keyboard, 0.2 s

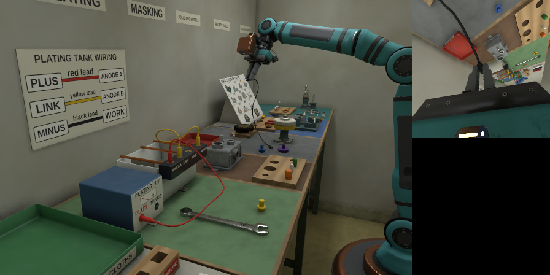R 186 109 1332, -40 86 -32, 64 1 -77, 10. Camera 415, 0 27 96, 100 0 0

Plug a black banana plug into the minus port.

> a4 r58 s1 k1 e8 j1 x10
